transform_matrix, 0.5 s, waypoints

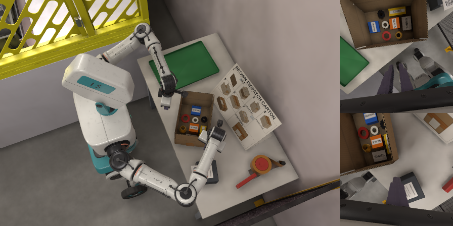R 468 -257 185, -7 6 -100, 63 -77 -9, 0. L 345 15 261, -5 2 -100, -49 -87 0, 16. Base. Camera 161 -585 1664, 12 36 -92, 94 -34 -1
right matrix: 0.770 0.634 -0.070 0.468 0.638 -0.767 0.064 -0.257 -0.014 -0.094 -0.995 0.185; gripper: 0.000
left matrix: 0.869 -0.492 -0.048 0.345 -0.492 -0.871 0.022 0.015 -0.053 0.005 -0.999 0.261; gripper: 0.016
base: 0.000 0.000 0.000

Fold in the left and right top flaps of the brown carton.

right matrix: 0.513 0.845 -0.155 0.454 0.859 -0.502 0.102 -0.236 0.009 -0.185 -0.983 0.202
left matrix: 0.868 -0.497 -0.022 0.440 -0.496 -0.868 0.013 0.058 -0.026 -0.001 -1.000 0.255; gripper: 0.009
